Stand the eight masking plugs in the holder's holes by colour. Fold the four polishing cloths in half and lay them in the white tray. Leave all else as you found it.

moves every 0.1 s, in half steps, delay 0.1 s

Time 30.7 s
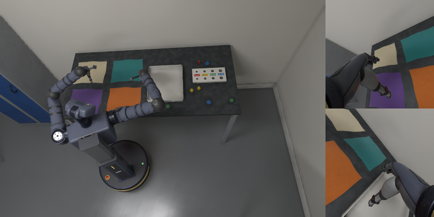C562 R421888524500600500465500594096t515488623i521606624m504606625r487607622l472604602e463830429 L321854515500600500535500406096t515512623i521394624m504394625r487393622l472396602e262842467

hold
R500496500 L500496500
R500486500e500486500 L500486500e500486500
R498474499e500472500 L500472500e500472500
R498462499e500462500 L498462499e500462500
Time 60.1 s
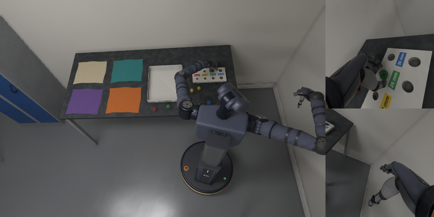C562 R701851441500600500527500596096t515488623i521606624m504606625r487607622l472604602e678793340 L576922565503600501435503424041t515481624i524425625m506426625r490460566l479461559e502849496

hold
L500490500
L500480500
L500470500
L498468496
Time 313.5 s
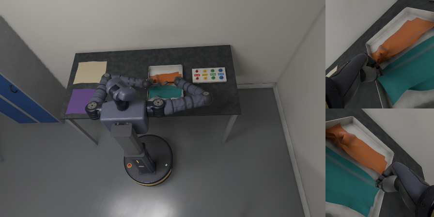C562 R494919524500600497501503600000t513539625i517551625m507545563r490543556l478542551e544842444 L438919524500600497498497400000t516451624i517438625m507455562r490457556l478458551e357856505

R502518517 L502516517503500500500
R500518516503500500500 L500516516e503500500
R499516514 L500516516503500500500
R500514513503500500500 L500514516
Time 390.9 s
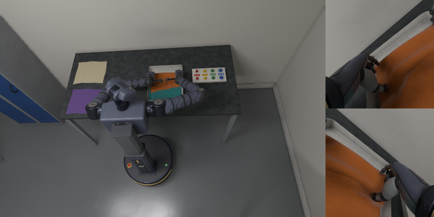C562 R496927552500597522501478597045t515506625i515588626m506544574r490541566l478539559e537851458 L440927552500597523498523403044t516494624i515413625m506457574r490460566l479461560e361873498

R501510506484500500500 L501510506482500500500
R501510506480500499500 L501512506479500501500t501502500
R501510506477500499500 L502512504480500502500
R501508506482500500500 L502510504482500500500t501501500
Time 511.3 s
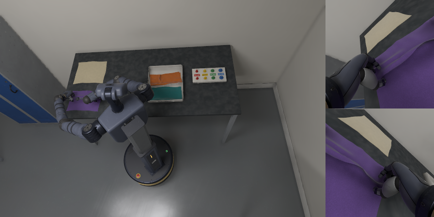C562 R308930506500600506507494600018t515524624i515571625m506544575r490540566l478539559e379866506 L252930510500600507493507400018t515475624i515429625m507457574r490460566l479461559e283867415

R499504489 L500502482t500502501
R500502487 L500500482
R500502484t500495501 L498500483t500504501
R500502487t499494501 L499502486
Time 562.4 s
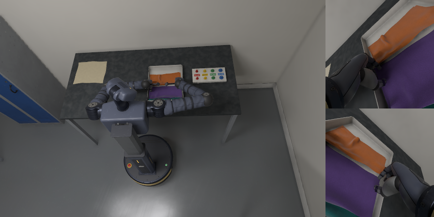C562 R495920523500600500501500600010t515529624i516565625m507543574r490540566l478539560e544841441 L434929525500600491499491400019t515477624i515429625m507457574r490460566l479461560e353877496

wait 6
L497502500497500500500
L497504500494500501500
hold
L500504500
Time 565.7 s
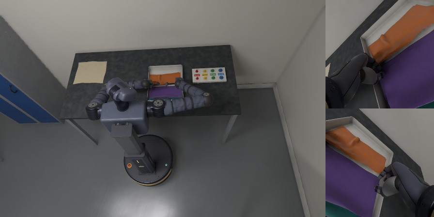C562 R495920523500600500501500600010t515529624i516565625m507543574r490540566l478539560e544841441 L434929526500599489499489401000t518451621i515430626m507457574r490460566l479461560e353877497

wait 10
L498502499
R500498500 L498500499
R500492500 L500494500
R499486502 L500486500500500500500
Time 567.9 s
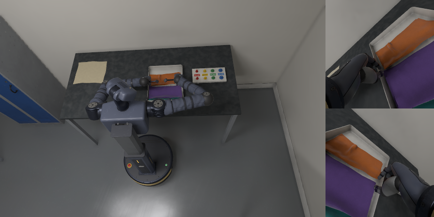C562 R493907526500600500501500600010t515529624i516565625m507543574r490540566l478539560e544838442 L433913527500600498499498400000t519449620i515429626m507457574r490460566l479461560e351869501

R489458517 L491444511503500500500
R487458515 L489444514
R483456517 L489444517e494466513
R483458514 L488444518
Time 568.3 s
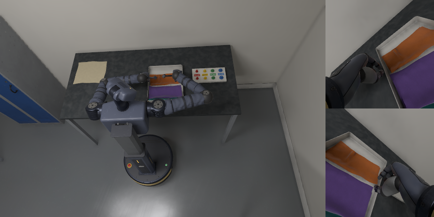C562 R490897530500600500501500600010t515529624i516565625m507543574r490540566l478539560e543837446 L430899531500600500499500400000t519449620i515429626m507457574r490460566l479461560e350863503

R487464513 L489454514
R490476510 L492468509
R493488505 L496484505
L499496502
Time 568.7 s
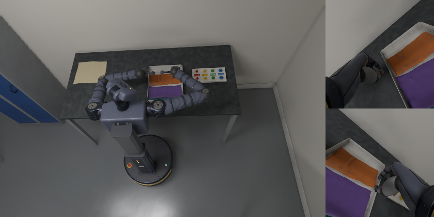C562 R488891532500600500501500600010t515529624i516565625m507543574r490540566l478539560e543836448 L429891533500600500499500400000t519449620i515429626m507457574r490460566l479461560e349860504

hold
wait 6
B500500501
B500500505
B500500513
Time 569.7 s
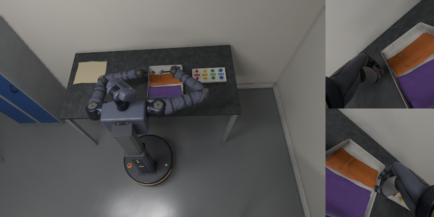C562 R487891533500600500500500600010t515529624i516565625m507543574r490540566l478539560e543836449 L428891533500600500499500400000t519449620i515429626m507457574r490460566l479461560e348860504

B500500521
L496500502 B500500528
R497498500 B500500535
R497498500 B500500542
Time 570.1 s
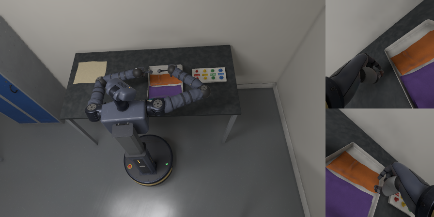C562 R479891538500600500494500600010t515529624i516565625m507543574r490540566l478539560e539836460 L420891534500600500506500400000t519449620i515429626m507457574r490460566l479461560e341860499

B500500547
B500500553
R497500500 L497500500 B500500558
B500500564
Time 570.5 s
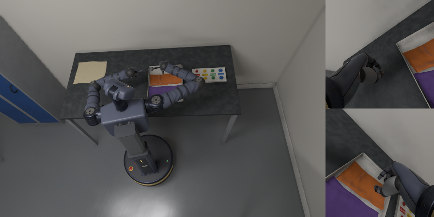C562 R458891547500600500479500598010t515529624i516565625m507543574r490540566l478539560e529836480 L400891535500600500521500402000t519449620i515429626m507457574r490460566l479461560e327860487

B500500568
B500500572
B500500575
B500500578
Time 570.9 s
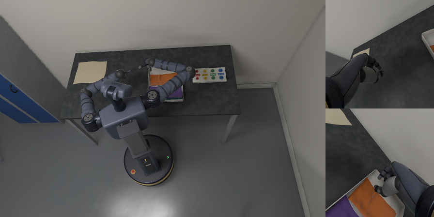C562 R423891555500600500456500590010t515529624i516565625m507543574r490540566l478539560e510836505 L370891529500600500544500410000t519449620i515429626m507457574r490460566l479461560e311860468

B500500581
B500500583
B500500583
R498498499 L500500497 B500500583
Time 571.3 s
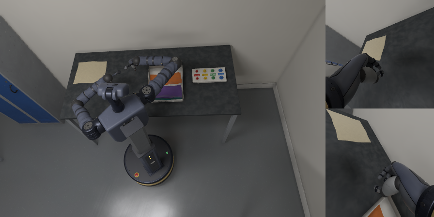C562 R391891555500600500438500578010t515529624i516565625m507543574r490540566l478539560e483836528 L345892519500600500562500422000t519449620i515429626m507457574r490460566l479461560e300860442

B500500584
B500500583
B500500581
B500500579
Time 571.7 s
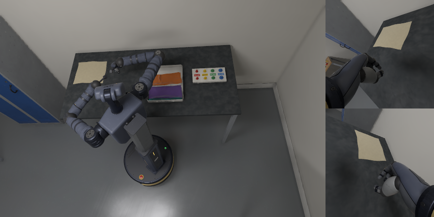C562 R350891545500600500418500558010t515529624i516565625m507543574r490540566l478539560e450836543 L316892496500600500582500442000t519449620i515429626m507457574r490460566l479461560e294860414

B500500576
B500500572
B500500568
B500500564
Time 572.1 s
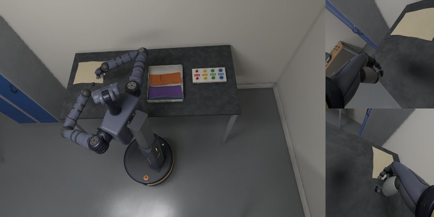C562 R324891531500600500409500540010t515529624i516565625m507543574r490540566l478539560e419836549 L300892477500600500591500459000t519449620i515429626m507457574r490460566l479461560e296860389

R502500501 B500500559
B500500554
L502498501 B500500548
B500500541
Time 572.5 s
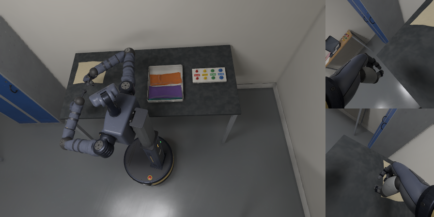C562 R304891514500600500403500524010t515529624i516565625m507543574r490540566l478539560e396836549 L290892457500600500597500476000t519449620i515429626m507457574r490460566l479461560e300860371

R503500500 B500500534
B500500528
R502500501 L502500501 B500500521
B500500514
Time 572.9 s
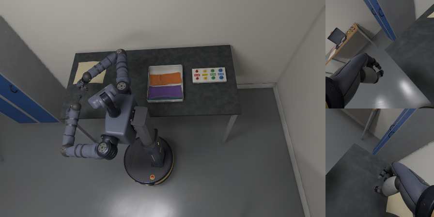C562 R294891503500600500401500513010t515529624i516565625m507543574r490540566l478539560e383836547 L286891444500600500599500486000t519449620i515429626m507457574r490460566l479461560e304860362

R503500503 L500500503 B500500507
B505500502
B516500499
B531500499
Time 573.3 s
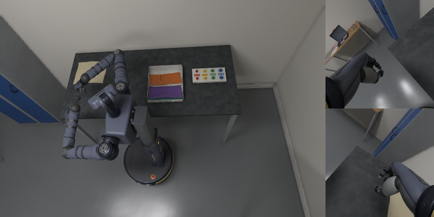C562 R292891502500600500401500512010t515529624i516565625m507543574r490540566l478539560e379836548 L284891443500600500599500488000t519449620i515429626m507457574r490460566l479461560e302860361

R489504501 B543500499
B553500500
B558500500
B559500500
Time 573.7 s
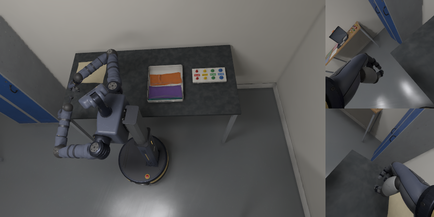C562 R268891505500600500401500512010t515529624i516565625m507543574r490540566l478539560e358836550 L260892446500600500599500488000t519449620i515429626m507457574r490460566l479461560e280860363

B556500500
B550500500
B541500500
R504498498 L504498498 B528500500
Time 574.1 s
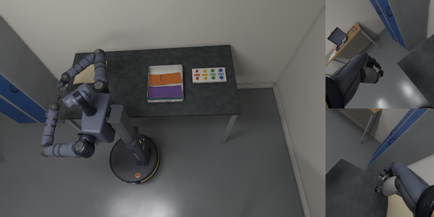C562 R248891507500600500401500512010t515529624i516565625m507543574r490540566l478539560e336836552 L240892448500600500599500488000t519449620i515429626m507457574r490460566l479461560e258860366

B513500500
B502500497
B499500490
B499500482
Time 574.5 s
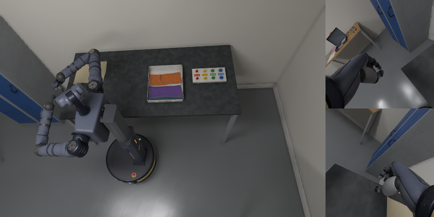C562 R243891508500600500401500513010t515529624i516565625m507543574r490540566l478539560e334836553 L236891449500600500599500487000t519449620i515429626m507457574r490460566l479461560e255860367

B500500474
L495504503 B500500466
R500502503 L500500503 B500500458
B500500452
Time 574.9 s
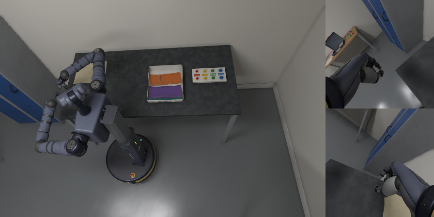C562 R252891517500600500402500521010t515529624i516565625m507543574r490540566l478539560e348836555 L239892460500600500598500478000t519449620i515429626m507457574r490460566l479461560e251860378

B500500446
R502498501 L502500501 B500500440
B500500435
R500500500500502500500 B500500430
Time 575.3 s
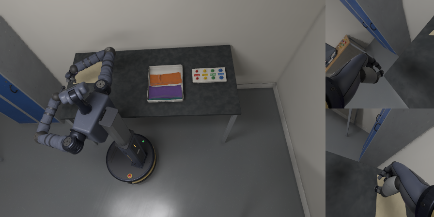C562 R272891534500600500407500538010t515529624i516565625m507543574r490540566l478539560e374836554 L249891480500600500593500462000t519449620i515429626m507457574r490460566l479461560e246860398

R503500500 B500500426
B500500423
B500500420
B500500418
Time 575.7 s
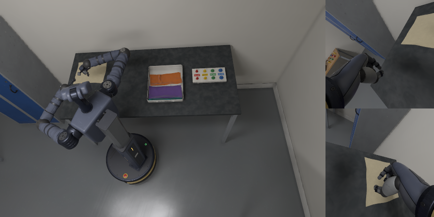C562 R306891552500600500421500561010t515529624i516565625m507543574r490540566l478539560e406836546 L270891505500600500580500440000t519449620i515429626m507457574r490460566l479461560e246860424

B500500418
B500500418
B500500418
B500500419
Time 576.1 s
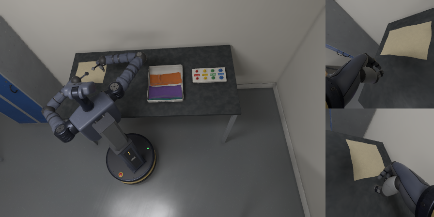C562 R338891560500600500436500577010t515529624i516565625m507543574r490540566l478539560e438836530 L292892522500600500565500424000t519449620i515429626m507457574r490460566l479461560e252860452

B500500422
B500500425
B500500429
B500500433
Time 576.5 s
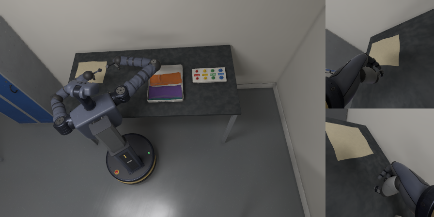C562 R376891560500600500458500591010t515529624i516565625m507543574r490540566l478539560e462836509 L323891535500600500543500409000t519449620i515429626m507457574r490460566l479461560e263860475

B500500438
B500500444
B500500451
R497498500 B500500457
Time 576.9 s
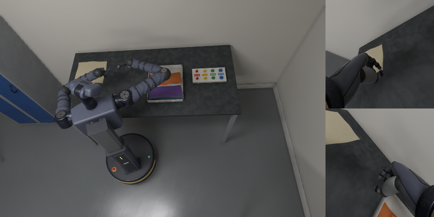C562 R402891555500600500474500597010t515529624i516565625m507543574r490540566l478539560e477836489 L345891540500600500526500403000t519449620i515429626m507457574r490460566l479461560e275860490

B500500464
R497500500 L497500500 B500500472
B500500480
R497500500 B500500488
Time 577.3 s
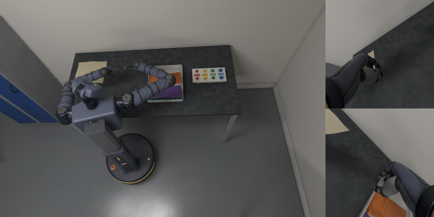C562 R414891550500600500483500599010t515529624i516565625m507543574r490540566l478539560e483836478 L356891540500600500517500402000t519449620i515429626m507457574r490460566l479461560e283860497

R497498500500498500500 L496500499
R497498500
R497500500
hold
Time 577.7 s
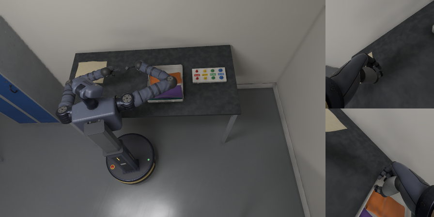C562 R415891550500600500483500599010t515529624i516565625m507543574r490540566l478539560e484836477 L356891540500600500516500401000t519449620i515429626m507457574r490460566l479461560e283860498

hold
hold
R500504500 L500504500
R500518500e500518500 L500518500e500518500
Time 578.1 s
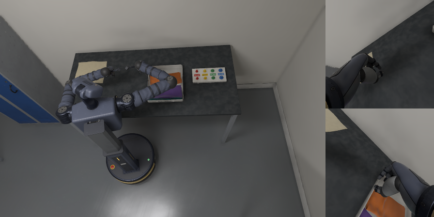C562 R415891550500600500483500599010t515529624i516565625m507543574r490540566l478539560e484836477 L356892540500600500517500401000t519449620i515429626m507457574r490460566l479461560e283860498

R498536499e500536500 L500536500e500536500
R500548500e500544500 L500548500e498546499
R500548500e500542500 L500548500e498546499
R500546500e500544500 L500546500e498544499
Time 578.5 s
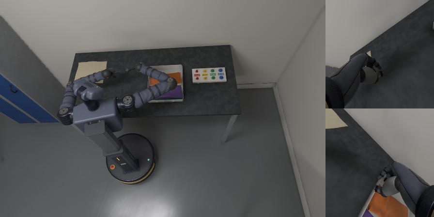C562 R415900550500600500483500599010t515529624i516565625m507543574r490540566l478539560e484844477 L356900540500600500517500401000t519449620i515429626m507457574r490460566l479461560e283869498

R498538499e500542500 L498540499e500540500
R500530500e500538500 L498530499e500534503
R500516500e501526498 L500514500e500522503
hold
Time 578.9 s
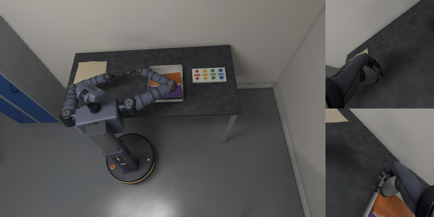C562 R415908550500600500483500599010t515529624i516565625m507543574r490540566l478539560e484852477 L356908540500600500517500401000t519449620i515429626m507457574r490460566l479461560e283876498

hold
hold
hold
R483502504t500496500i500503500 L484504507t498510502i500507499
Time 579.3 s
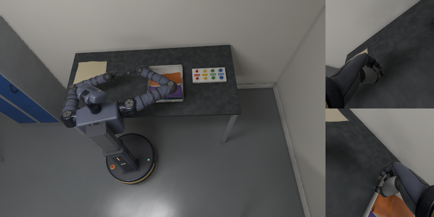C562 R415908550500600500483500599010t515529624i516565625m507543574r490540566l478539560e484852477 L356908540500600500517500401000t519449620i515429626m507457574r490460566l479461560e283876498

R465502510500502500500t500488500i500511500 L466504513500502500500t497529504i500499499
R446504515t500480500i500519500 L447504521t497535504i500489500
R434504518501504498500t500482500i499518500 L436504525501504498500t498533502i500482500
R429504520503504500500 L432504526503504500500t499520500i500486500
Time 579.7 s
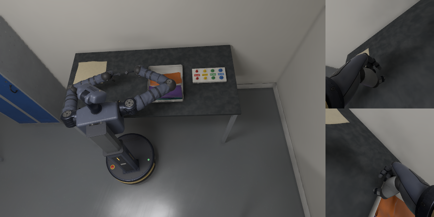C562 R404908553500600500485500599036t515512625i515582625m507543574r490540566l478539560e478853487 L346909544500600500515500401029t515483625i515421626m507457574r490460566l479461560e274877495

R431504518502504501500 L432504526502504501500
R432506519500504500500i500501500e449498559 L432504526500504500500e445492478
R432504519501504498500e444498558 L432504526500504500500
R431504518503504500500e443500554 L430504525502504501500
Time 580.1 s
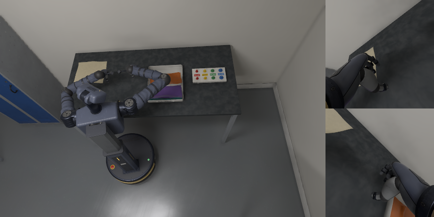C562 R391909557500600501488499599043t515507624i515586625m507543574r490540566l478539560e467853501 L333910549500600501512501401042t515493624i515414625m507457574r490460566l479461560e262876490

R431504518502504501500 L432506526503504500500
R431504518502504501500 L432504526
R431504518502504501500 L432504526500504500500
R431504521503504500500 L432506526
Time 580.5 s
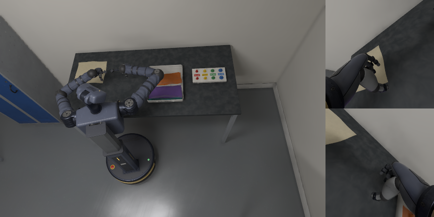C562 R376911561500600502491498600043t515507624i515586625m507543574r490540566l478539560e453854511 L318911555500600502510502400043t515493624i515414625m507457574r490460566l479461560e252875484

R432504519501504498500 L432506526503504500500
R431506518500504500500e432500532 L433504525503504500500e466492475
R431506518502504501500 L432504526e471488479
R431504518 L433504528500504500500
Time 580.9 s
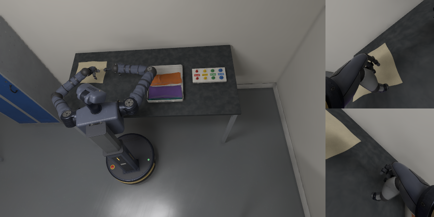C562 R358912566500600503494497600043t515507624i515586625m507543574r490540566l478539560e438855518 L301912562500600503506503400043t515493624i515414625m507457574r490460566l479461560e245874479

R432504519503504500500 L433506528502504501500
R432504519 L433504525503504500500
R431504518500504500500 L433504525501504498500
R431504518502504501500 L432504526
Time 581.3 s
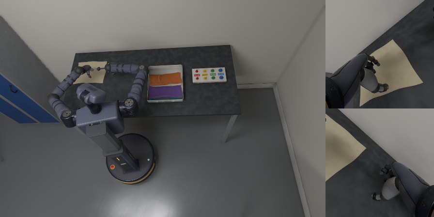C562 R345913569500600503496497600043t515507624i515586625m507543574r490540566l478539560e422856522 L288913567500600503503503400043t515493624i515414625m507457574r490460566l479461560e241873475

R431504518503504500500e427498507 L432504526502504501500
R432504519503504500500 L432504526
R432504519502504501500 L432504526503504500500
R431506518502504501500 L434504526
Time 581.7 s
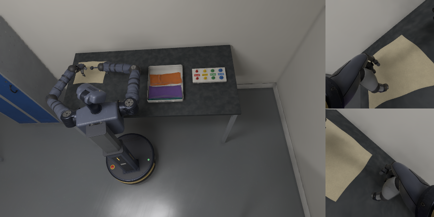C562 R330914574500600504499496600043t515507624i515586625m507543574r490540566l478539560e406857523 L273914573500600504501504400043t515493624i515414625m507457574r490460566l479461560e239872474

R431504518 L434506526502504501500
R432504519503504500500 L433504528502504501500
R436504517 L436504525e504490508
R447502514502502501500 L448502519503502500500
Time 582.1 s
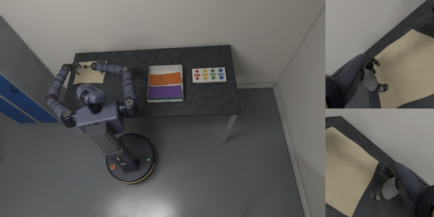C562 R315915578501600505502495600043t515507624i515586625m507543574r490540566l478539560e387859520 L258915579500600504498504400043t515493624i515414625m507457574r490460566l479461560e240871475

R464502509502502501500 L464500515
R483500504 L484500507500502500500
hold
hold
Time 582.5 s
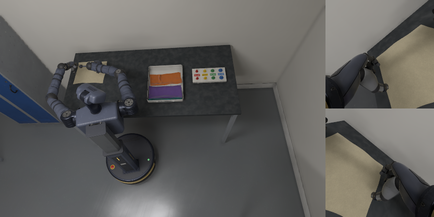C562 R308915579500600505503495600043t515507624i515586625m507543574r490540566l478539560e381860518 L251915581501600505496505400043t515493624i515414625m507457574r490460566l479461560e241871476

L501500498
R500500500
hold
hold
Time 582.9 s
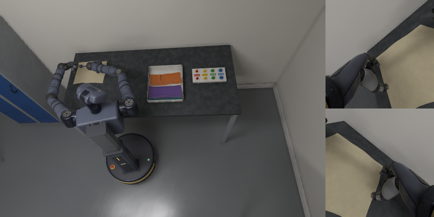C562 R308915580500600505503495600043t515507624i515586625m507543574r490540566l478539560e381860518 L251915581500600505496505400043t515493624i515414625m507457574r490460566l479461560e240871476

hold
hold
R502510507 L501508508
R503518515 L502518517499500502500
R502528523497500500500 L504528524497500500500
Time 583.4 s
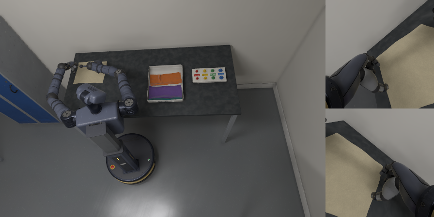C562 R309918582500600505503495600043t515507624i515586625m507543574r490540566l478539560e380861517 L252918584500600504496504400043t515493624i515414625m507457574r490460566l479461560e242871477

R501532527 L503532528497500500500
R501532524497500500500 L502530525497500500500
R502528520497500500500 L502526520497500500500
R500524516497502500500 L500524516497500500500
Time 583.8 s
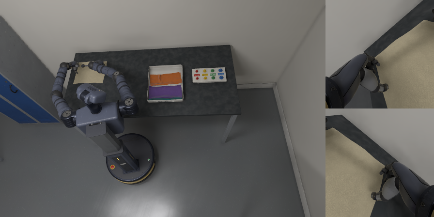C562 R309924586500600502504498600043t515507624i515586625m507543574r490540566l478539560e375865514 L252924588500600502496502400043t515493624i515414625m507457574r490460566l479461560e250873484

R500522510497502500500 L501522511
R501520506 L502520507499500502500
R500518503500500500500 L502520504
R499516502 L500516503
